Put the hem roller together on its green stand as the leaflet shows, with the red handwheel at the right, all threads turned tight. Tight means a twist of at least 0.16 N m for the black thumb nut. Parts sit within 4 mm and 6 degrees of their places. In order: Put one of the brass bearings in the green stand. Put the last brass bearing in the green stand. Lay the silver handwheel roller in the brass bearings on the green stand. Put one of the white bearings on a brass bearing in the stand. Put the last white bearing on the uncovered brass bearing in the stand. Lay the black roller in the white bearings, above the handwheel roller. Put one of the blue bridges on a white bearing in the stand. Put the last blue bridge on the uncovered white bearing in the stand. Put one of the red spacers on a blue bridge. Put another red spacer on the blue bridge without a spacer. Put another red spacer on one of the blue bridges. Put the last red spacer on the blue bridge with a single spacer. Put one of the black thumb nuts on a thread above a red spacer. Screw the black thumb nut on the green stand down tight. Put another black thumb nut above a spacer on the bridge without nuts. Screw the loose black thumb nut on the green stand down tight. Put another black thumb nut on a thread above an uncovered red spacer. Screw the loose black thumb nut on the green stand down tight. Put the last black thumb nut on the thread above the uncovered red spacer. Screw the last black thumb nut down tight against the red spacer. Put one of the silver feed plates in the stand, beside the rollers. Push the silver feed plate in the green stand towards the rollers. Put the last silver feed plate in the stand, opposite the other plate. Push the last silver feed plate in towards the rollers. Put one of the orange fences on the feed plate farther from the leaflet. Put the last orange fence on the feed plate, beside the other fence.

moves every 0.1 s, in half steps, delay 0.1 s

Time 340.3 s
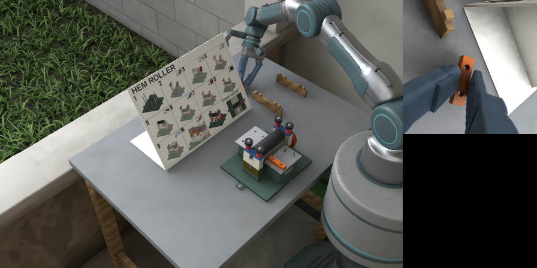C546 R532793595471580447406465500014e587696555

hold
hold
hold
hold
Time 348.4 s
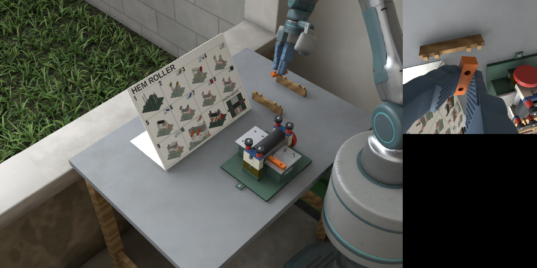C546 R566764573473586457535467412014e606647533

hold
R500496498500500498500
hold
hold
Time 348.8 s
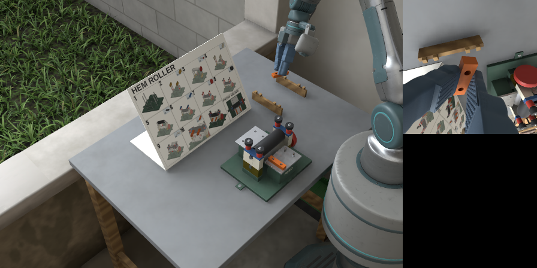C546 R566764573473586457534467412014e607647533

hold
B498506500
B494516500
B489528500
R497496491 B484538499
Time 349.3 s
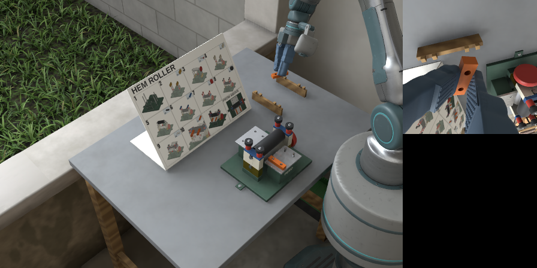C546 R565764572473586457534466412014e606647530

B480547499
B477554499
B476559499
B475562499
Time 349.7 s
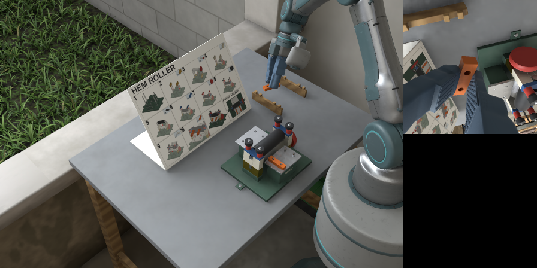C546 R555764553473586457534467412014e596647513

B474563500
B475561500
B477556499
B480549499
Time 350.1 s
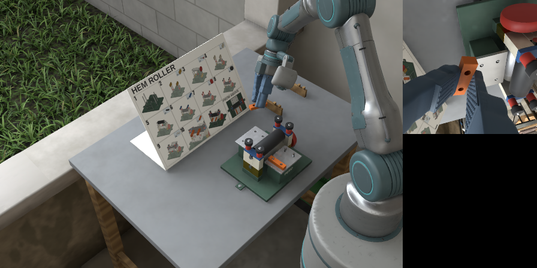C546 R541764529473586457534467412014e582647489

B483541499
B487531500
B492519500
hold
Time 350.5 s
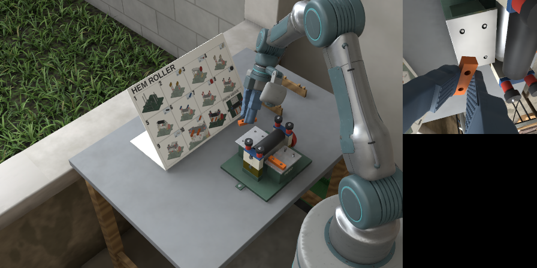C546 R532764513473586457533467412014e573647472

hold
R506496499500504500500 B500500500
R516484486500524500500
R530470474500548500500
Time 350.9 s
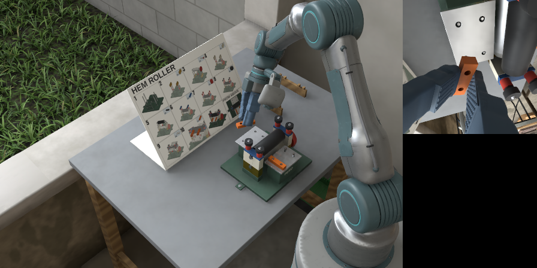C546 R531764512473586457533466412014e572647470

R549458466500570500500
R559454461500582500500
R564454457500588500500
R566460457498588501500
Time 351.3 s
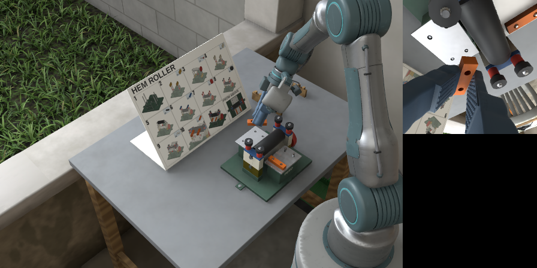C546 R540757506456586474490467406014e583634457

R568472458498586501500
R570490457498576501500
R564528459500548500500
R553562464
